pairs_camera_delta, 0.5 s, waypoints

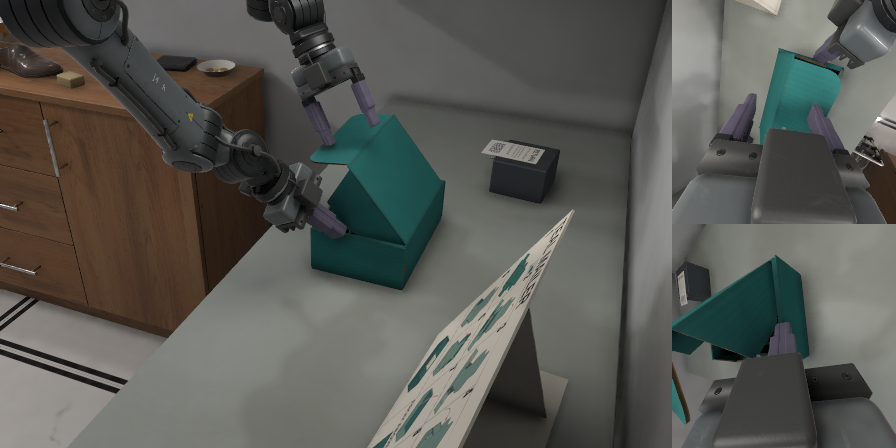R -1 9 1084, 67 51 53, -29 85 -44, 0. L 23 -156 1088, 41 90 13, -84 31 45, 75. Base. Camera 670, 0 -85 -52

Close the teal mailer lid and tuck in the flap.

R: position x=-4 y=+10 z=+6 rotation rx=-0.4 ry=-0.4 rz=+0.4 grip=+1 | L: position x=+21 y=+45 z=+16 rotation rx=+3.5 ry=-3.3 rz=+9.2 grip=-25 | base forward=+0 left=+0 turn_left=+0.0
